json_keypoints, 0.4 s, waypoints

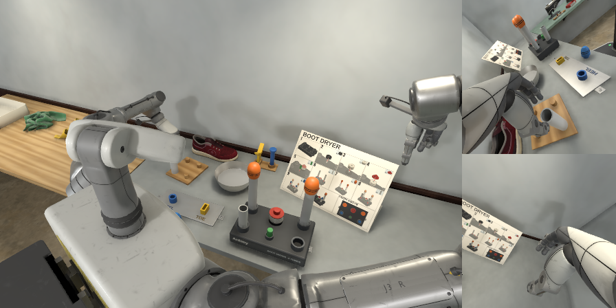R 721 -290 519, 0 0 -100, 100 -8 0, 69, tips 12 8 134, 26 93 135, 7 94 135, -11 43 71. L 567 633 160, 0 0 -100, -28 96 0, 51, tips 13 -17 134, 26 -84 136, 7 -84 135, -11 -43 71. Base. Camera -64 -377 993, 58 55 -60, 69 -73 -1
{"right": {"points": [720.2, -289.6, 639.4, 676.0, -286.3, 519.3, 765.2, -293.6, 519.6], "thumb": [11.6, 7.8, 134.0], "index": [26.1, 93.4, 135.3], "middle": [6.7, 93.6, 135.3], "ring": [-10.8, 43.5, 71.4]}, "left": {"points": [567.0, 632.6, 280.5, 557.2, 666.9, 160.6, 577.3, 599.1, 160.3], "thumb": [13.1, -17.2, 134.1], "index": [25.7, -84.0, 135.6], "middle": [6.9, -84.4, 135.5], "ring": [-10.7, -43.4, 71.0]}, "base": [0.0, 0.0, 0.000]}

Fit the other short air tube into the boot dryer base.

{"right": {"points": [720.2, -290.4, 639.2, 676.4, -287.1, 519.1, 764.8, -294.3, 519.4], "thumb": [11.9, 7.8, 134.0], "index": [26.0, 93.5, 135.4], "middle": [6.6, 93.3, 135.3], "ring": [-10.8, 44.0, 70.3]}, "left": {"points": [567.4, 633.9, 245.4, 558.9, 663.3, 125.5, 576.1, 605.3, 125.3], "thumb": [14.1, -22.3, 134.1], "index": [25.7, -78.9, 135.6], "middle": [6.9, -79.2, 135.5], "ring": [-10.8, -43.0, 71.0]}, "base": [-0.1, -0.1, 0.000]}
